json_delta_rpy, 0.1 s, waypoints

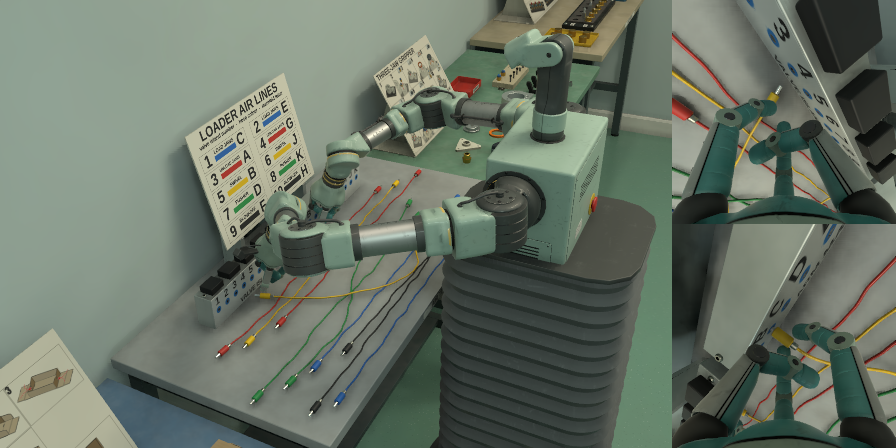R 636 -67 53, 39 0 -92, -92 -1 -39, 29, tips 0 28 102, 17 10 146, -17 9 146. L 617 211 52, 36 -3 -93, 93 -7 37, 28, tips 0 -28 102, 16 -9 147, -16 -10 147. Base. Camera -312 1406 1160, 43 -72 -54, -87 -49 -5

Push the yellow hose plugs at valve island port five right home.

{"right": {"position": {"x": -11.3, "y": -0.9, "z": -0.3}, "rotation": {"roll": 0.0, "pitch": 0.9, "yaw": -0.3}, "thumb": {"thumb_x": 0.0, "thumb_y": -0.1, "thumb_z": 0.1}, "index": {"index_x": 0.3, "index_y": -0.4, "index_z": -1.1}, "middle": {"middle_x": 0.2, "middle_y": 0.0, "middle_z": 0.0}}, "left": {"position": {"x": -0.5, "y": 0.0, "z": 0.3}, "rotation": {"roll": 0.3, "pitch": 0.1, "yaw": 0.2}, "thumb": {"thumb_x": 0.0, "thumb_y": 0.1, "thumb_z": 0.1}, "index": {"index_x": 1.0, "index_y": -0.9, "index_z": 0.7}, "middle": {"middle_x": 0.1, "middle_y": 0.1, "middle_z": 0.6}}, "base": {"forward": 0.1, "left": -0.2, "turn_left": 0.0}}
